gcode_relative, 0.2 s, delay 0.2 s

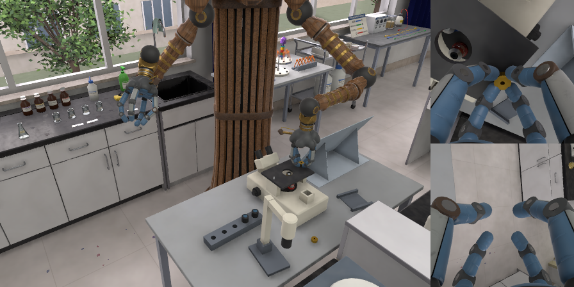R 623 -520 469, 67 -21 -71, -20 -98 10, 50, tips 0 -35 179, 35 0 179, 0 35 179, -35 0 179. L 548 199 182, 0 1 -100, -93 -38 0, 19, tips 0 20 178, 19 -1 179, 0 -19 178, -19 0 179. Base. Camera 1813 -237 1073, -85 2 -52, 4 100 -2

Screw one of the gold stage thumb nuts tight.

T1 G91 G1 X0.0 Y0.0 Z0.0 A0.0 B0.0 C0.0 S50.0
T2 G91 G1 X0.0 Y-0.5 Z0.1 A0.2 B-0.1 C-22.8 S4.2
